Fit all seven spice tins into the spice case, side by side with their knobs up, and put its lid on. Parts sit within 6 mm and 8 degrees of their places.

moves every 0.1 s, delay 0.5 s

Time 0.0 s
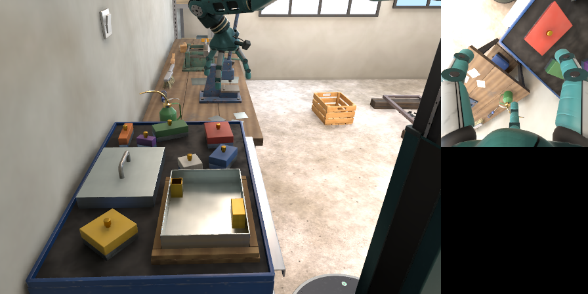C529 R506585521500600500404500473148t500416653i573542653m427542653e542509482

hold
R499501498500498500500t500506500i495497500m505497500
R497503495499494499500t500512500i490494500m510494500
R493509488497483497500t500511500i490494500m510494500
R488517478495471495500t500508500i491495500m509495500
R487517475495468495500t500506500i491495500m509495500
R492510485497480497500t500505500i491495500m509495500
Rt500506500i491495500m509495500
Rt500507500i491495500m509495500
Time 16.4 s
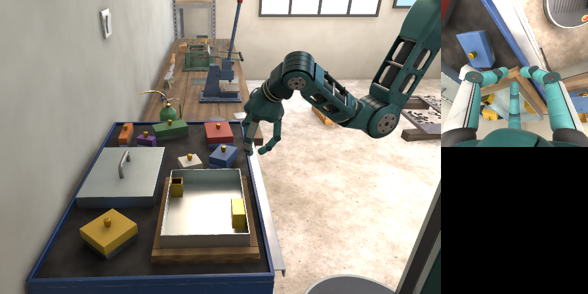C529 R523604440482598497554507416025t500479652i518510653m482510652e597583441

R497505502
hold
R501501500500500500500
hold
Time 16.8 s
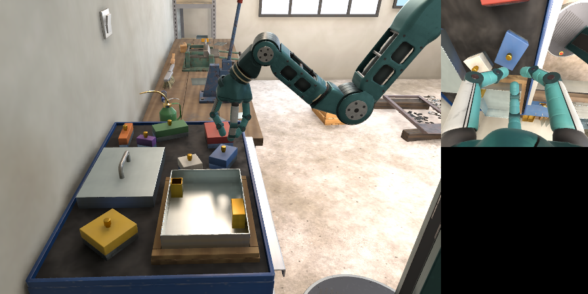C529 R508603454494599487592500460025t500479652i518510653m482510652e585578450

R500500499
R501496496500504500500
R503492490501509500500
R507492477502521499500
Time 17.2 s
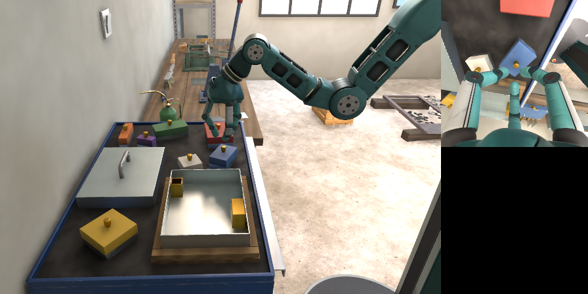C529 R505604456496599487596500471025t500479652i518510653m482510652e583577452

R510495463503533499500
R512498454504541499500
R512501451504544498500
R510505456503540498500
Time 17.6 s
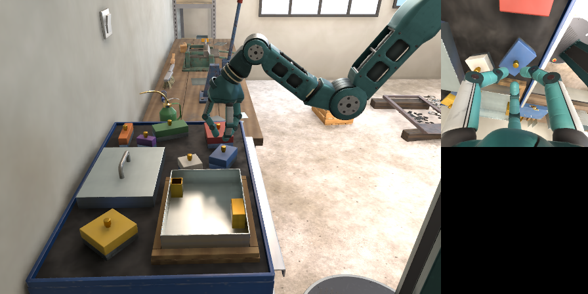C529 R505604456495599487595500469025t500479652i518510653m482510652e583577452

R508511465502533498500
R505518479501521498500
R503522491501509498500
R501522497
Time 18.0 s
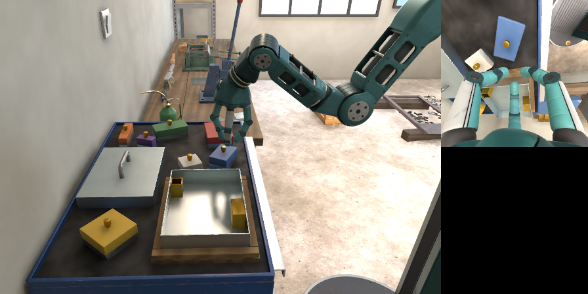C529 R509601442492599493573501431025t500479652i518510653m482510652e584577442

R501520499
R500514500
R500507500
R500503500
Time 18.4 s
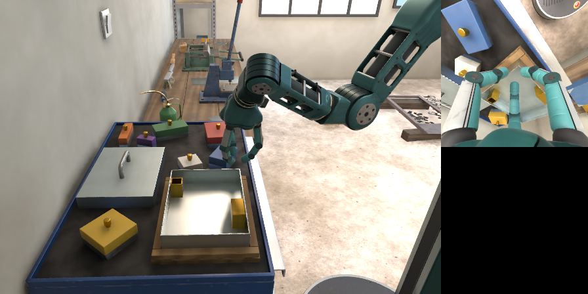C529 R513606427492600501532503405025t500479652i518510653m482510652e581574431

hold
hold
hold
R502491500500500502500
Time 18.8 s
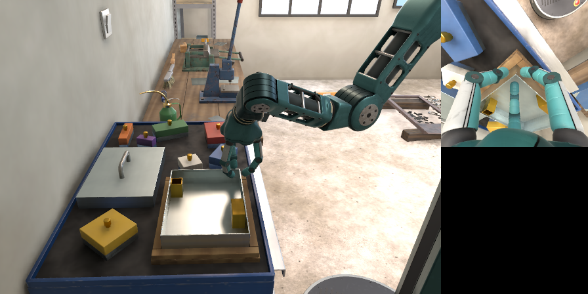C529 R513615426494600501530503405025t500479652i518510653m482510652e582575431

R504482499500500504500
R508472496500500507500
R513467494501501509500
R514480494502501508500
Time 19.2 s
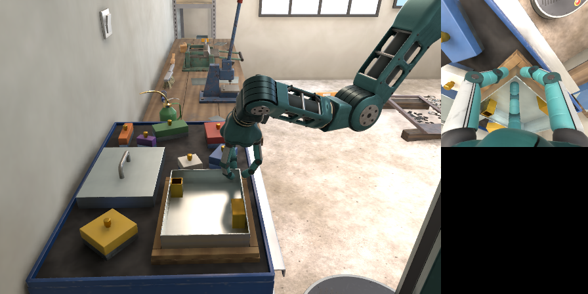C529 R513615426494600501530503405025t500479652i518510653m482510652e582575431

R513499495502500506500
R508514497
R503521499
R500523500500500499500
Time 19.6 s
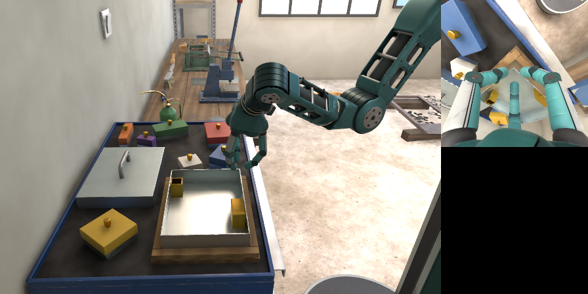C529 R516606425485599501530506405025t500479652i518510653m482510652e584576431

R499521499
R500514500500500499500
R502509501
R501509501m497502502
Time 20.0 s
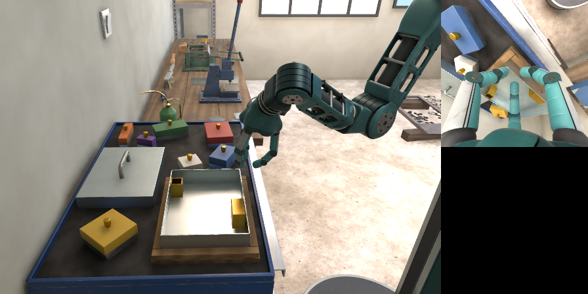C529 R520607423478597504529510405025t500479652i518510653m482510652e591579431

Rm496502503
Rm494503503
Rm494504503
R498500501m493504504
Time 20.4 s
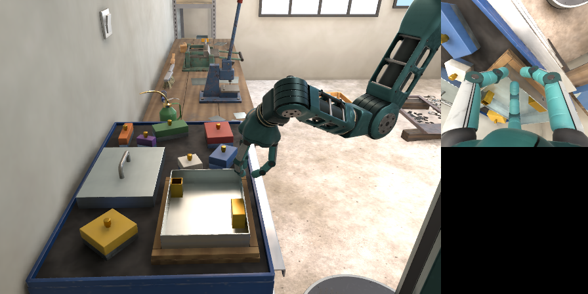C529 R520612423478598503529510405023t500479652i518510653m485509650e593580432

R497493503500499500500m492505504
R494484507500495499500m492505504
R487472520498483498500
R483467536496470496500m497501500
R479477551496459493500m503499498
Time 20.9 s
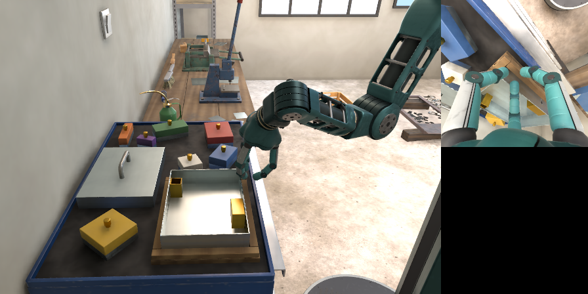C529 R521614423479598503529509405022t500479652i518510653m486508651e593581432

R475491558496452492500m504498498
R476503554497455493500
R480510544499464495500
R488517526500478497500
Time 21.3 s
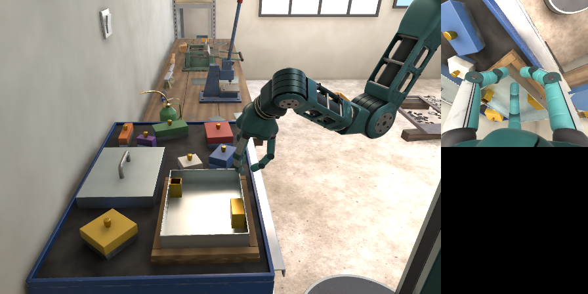C529 R518608427481598500541508409028t500479652i518510653m478512655e592580434

R495522510500490499500
R500523501
R501521500500499501500
R501515500
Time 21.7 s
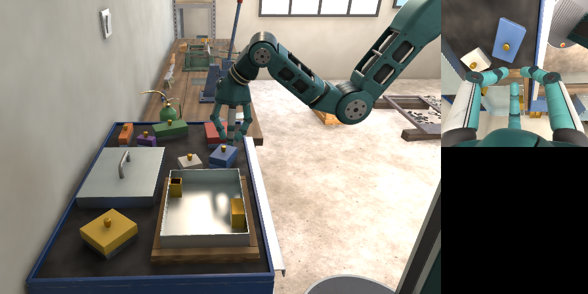C529 R509602449497599486588496452026t500479652i518510653m481511653e583577448

R500508500
R499503500
hold
hold
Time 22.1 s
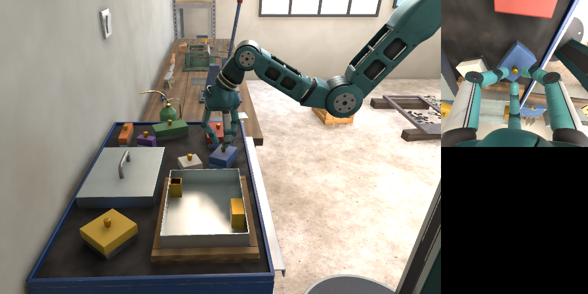C529 R505611456504599486596492472026t500479652i518510653m481511653e581576453

Rt500504501i495497500m505497500
hold
Rt500505500i495497500m505497500
Rt500506500i495497500m505497500
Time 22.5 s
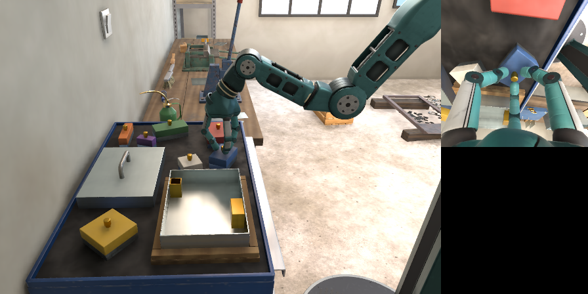C529 R505615456503599486596493472025t500479652i518510653m481511653e583577453

Rt500506500i495497500m505497500
Rt500505500i499500500m503498500
Rt500503498i496497497m505497497
Rt500506496i491495494m509495494
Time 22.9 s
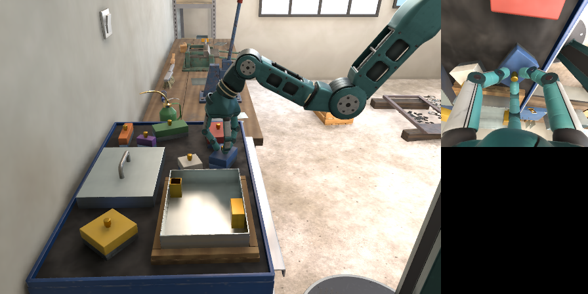C529 R505615456503599486596493472018t500482653i514508653m485509653e583577453

Rt500510494i486492491m514492491
hold
R500495497500501500500i487493493
R500488493500503500500
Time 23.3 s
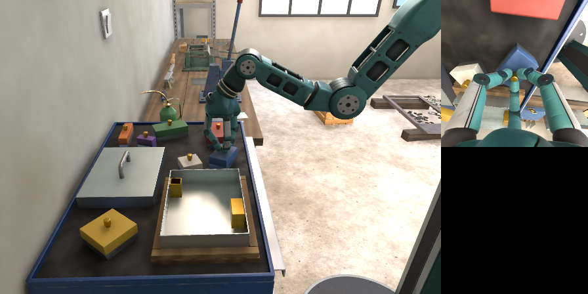C529 R505615456503599486596493472011t500487654i512507654m488507654e583577453

R500475481501508500500
R500460465501514500500
R500455451501519500500
R501462443500522500500
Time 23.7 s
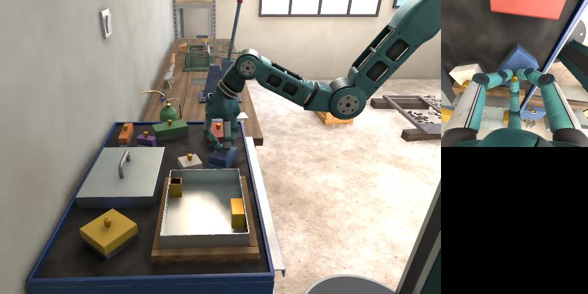C529 R505615456503599486596493472009t500487652i511506652m489506653e583577453

R501474439500524501500
R501487439499525503500
R501496440498525504500
R501498440496524506500
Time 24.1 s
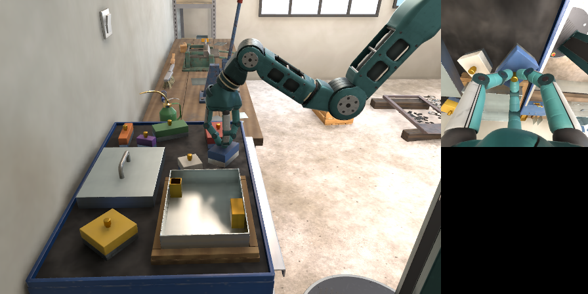C529 R505605448501599486592494461009t500487652i511506652m489506652e580575448

R501497440494523507500
R501497440493524506500
R501502443493523504500
R501509448493521502500
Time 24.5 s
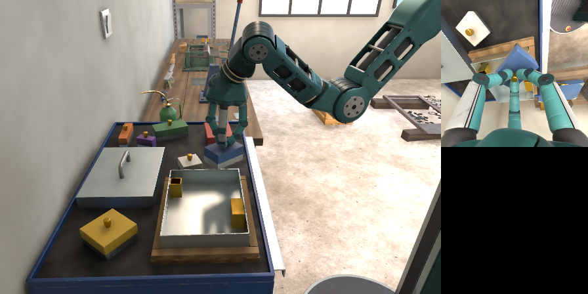C529 R505593422494599487573496431009t500487652i511506652m489506652e576571433

R500512460496516497500
R499511478502509490500
R497509490506504486500
R498508495507502487500
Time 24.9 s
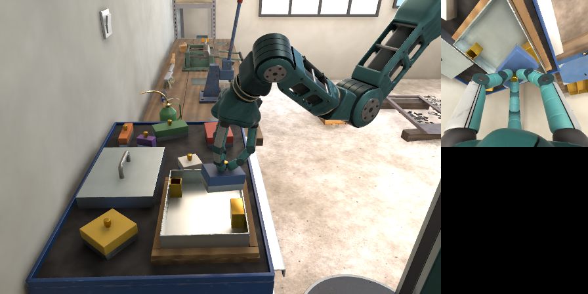C529 R506592396479597484544495410009t500487652i511506652m489506652e576566419

R500504498504501493500
hold
hold
hold
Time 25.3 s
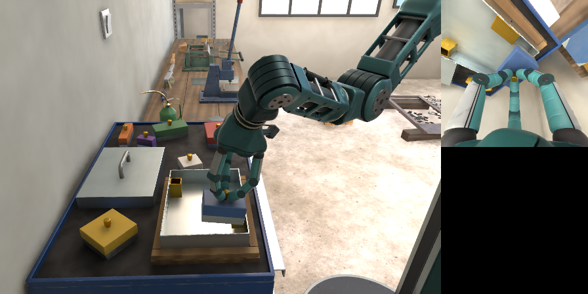C529 R506597379480597487521491403009t500487652i511506652m489506652e572556408

hold
hold
hold
hold
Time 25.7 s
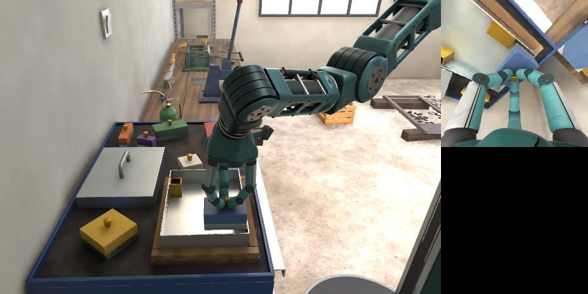C529 R505599377492599493518495402008t500487652i511506652m489506652e566546403

R500500501
hold
hold
R500501500500499500500
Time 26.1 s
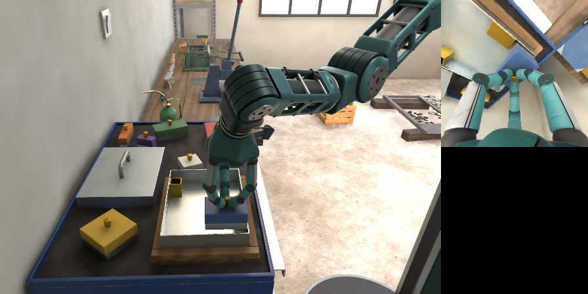C529 R506599377492599493518495402008t500487652i511506652m489506652e566546403

R500503500499498501500
R501506500
R501507500
R500506500
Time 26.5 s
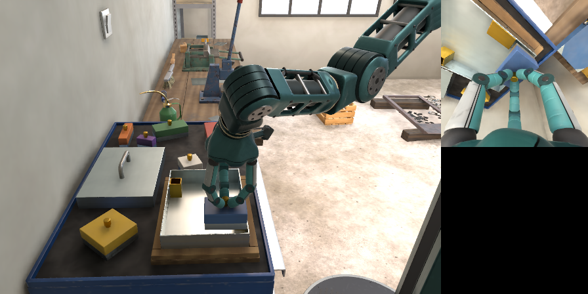C529 R506599378492599493518495402008t500487652i511506652m489506652e566546404

R500505500m513494493
hold
R500501501
hold
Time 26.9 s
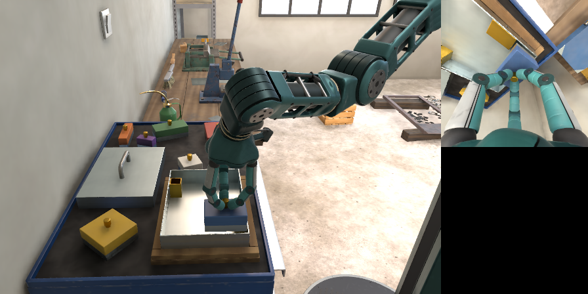C529 R506601378491599492520494402008t500487652i511506652m489506652e567548404

hold
hold
hold
R501499500
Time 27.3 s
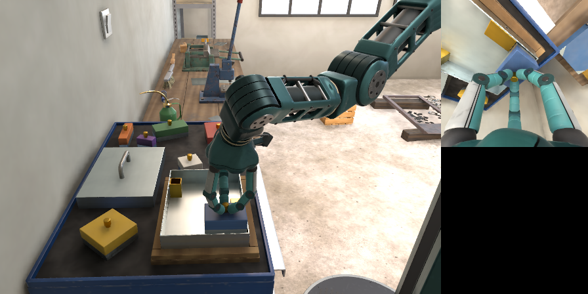C529 R506603377491599492520494402009t500487652i511506652m489506652e567548404

hold
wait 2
R500503500
R500508500
R501512500
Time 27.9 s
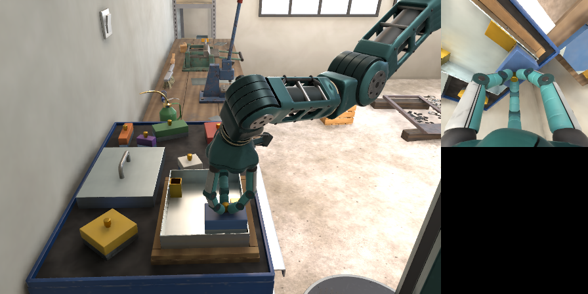C529 R506603378491599492520494402009t500487652i511506652m489506652e567548404

R501514499
R502514499
R501510500
R501506500m513494493
R500503500m513494493
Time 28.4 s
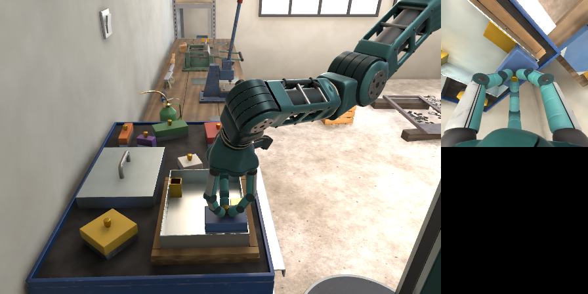C529 R506605378491599492520494402009t500487652i511506652m489506652e567548404

R500501500m513494493
Rm513494493
Rm513494493
Rm513494493
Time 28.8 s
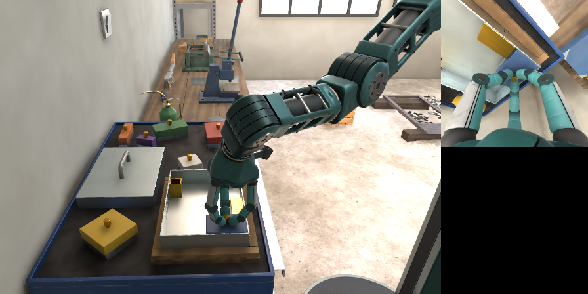C529 R506611377491599492520494402008t500487652i511506652m489506652e568548404

R501500500t500507497i490494495m510495495
Rt500502499i497498499m503498499
Rt500499500i501500500m499500500
Rt500499500i501501500
Rt500499499i502501499m499501499
Rt500498499m498501499
Rt500494500i505503500m495503500
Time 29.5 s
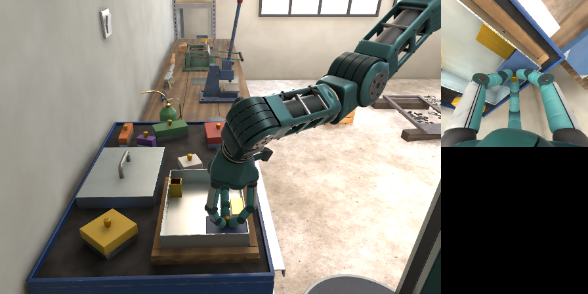C529 R506611377491599492520494402009t500487652i511506652m489506653e568548404

Ri505503500m495503500
hold
Rm499501500
R500499501
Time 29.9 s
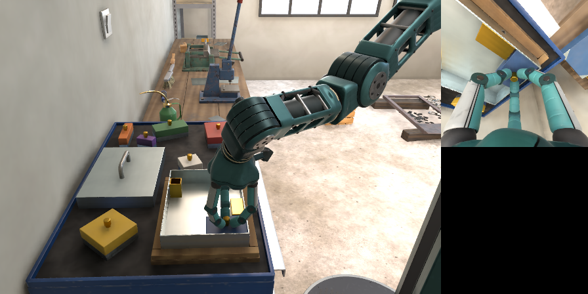C529 R506611377491599492520494402013t500485652i512507652m487508653e568548404

R501492504501497500500
R504484509501492500500
R508478516501485500500
R512475523502479499500
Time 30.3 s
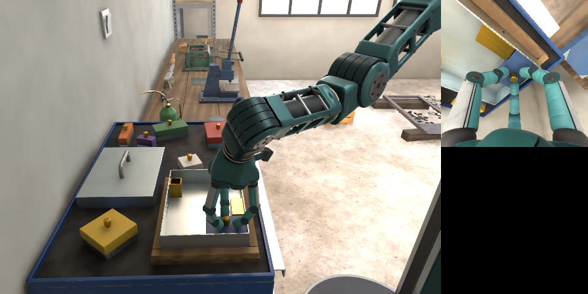C529 R506611377491599492520494402024t500479653i517510652m482510652e568548404

R514475528503475499500
R518483536503468500500
R523492543504461501500
R525497548505457501500
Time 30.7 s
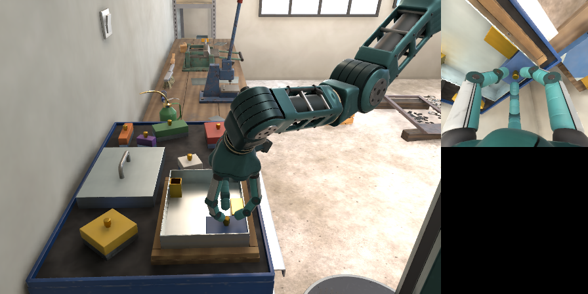C529 R507607380492599492528495404025t500479653i518510652m482510652e569552406

R526499550505455502500
R524501548504457503500
R522501543503461503500
R516500530502472502500
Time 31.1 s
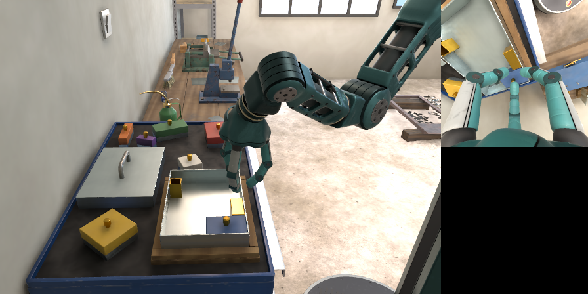C529 R515598393495600493565498424025t500479653i518510652m482510652e577566415

R509500516501484501500
R503500506
hold
R499501500500500500500
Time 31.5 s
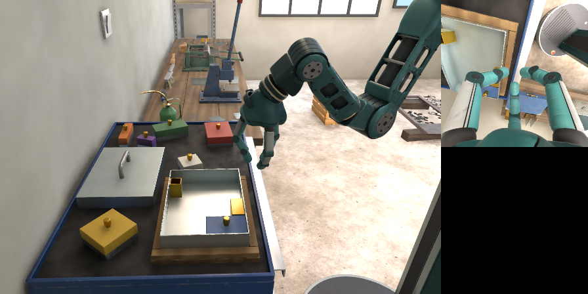C529 R525597414495600496598505479025t500479653i518510652m482510652e592580432

R500500500
hold
B506500499
B518500498
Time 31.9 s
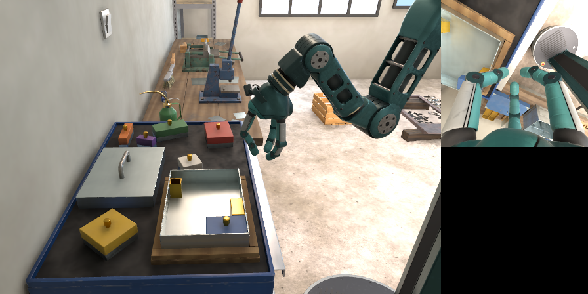C529 R529597421493600496600507500025t500479653i518510652m482510652e598583439

B532500496
R494502502500500499500 B544500495
B553500494
B559500493
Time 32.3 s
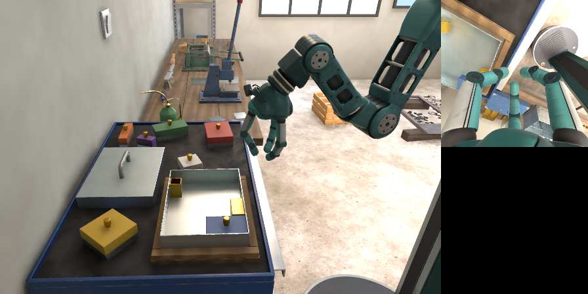C529 R529597421493600496600507500025t500479653i518510652m482510652e598583439

B560499493
B558499493
B551500495
B542500497
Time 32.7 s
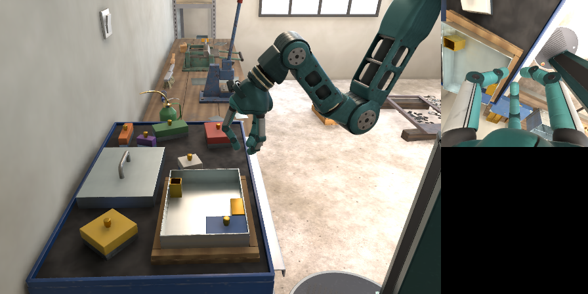C529 R515597428493600497600507499025t500479653i518510652m482510652e587583444

B530500497
B515500498
hold
hold
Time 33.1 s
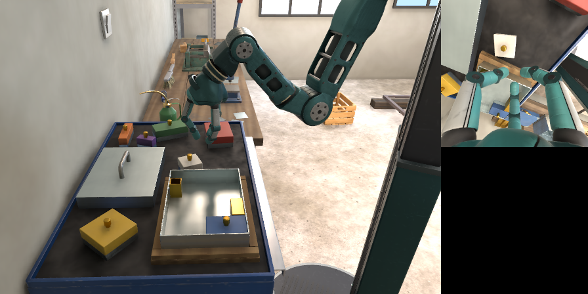C529 R491597442494600497600506497025t500479653i518510652m482510652e563583456

hold
hold
hold
hold
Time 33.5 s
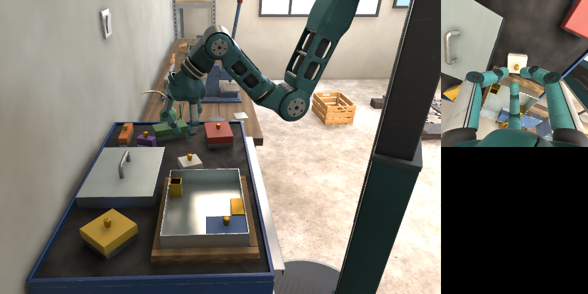C529 R480598448494600496600506496025t500479653i518510652m482510652e551583463

hold
hold
hold
hold
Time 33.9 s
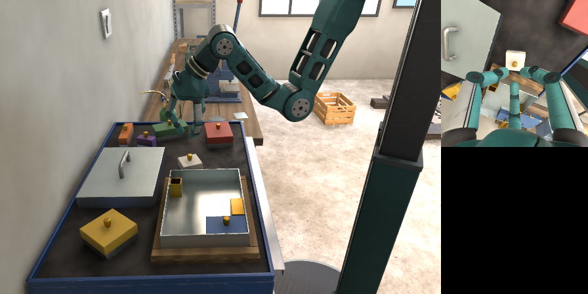C529 R482597447493600497600507496025t500479653i518510652m482510652e552583462

R500505499
R500510497500499500500
R501517496500498500500
R502521495
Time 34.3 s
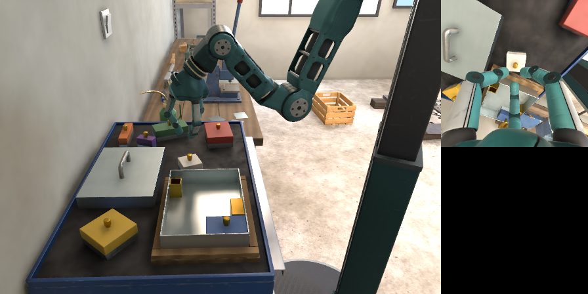C529 R482597447494600497600506496025t500479653i518510652m482510652e551583463

R503524495500499500500
R501523497500499500500
R500521499
R500517500
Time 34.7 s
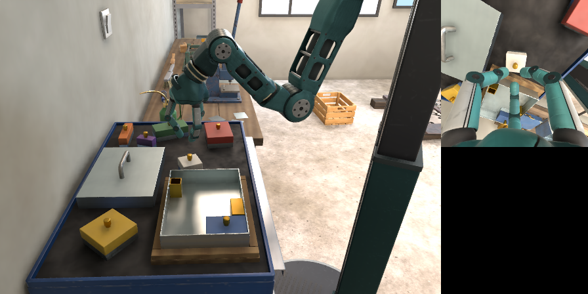C529 R482600446494600497600506497025t500479653i518510652m482510652e553584463

R500512501
R500507500
hold
hold
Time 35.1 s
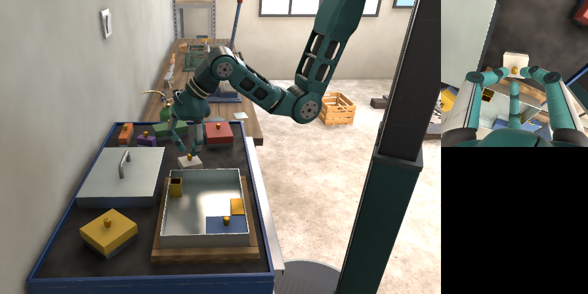C529 R483610445494600497600506499025t500479653i518510652m482510652e558585464

hold
Rt500505500i496498500m504497500
hold
Rt500505500i496498500m505497500
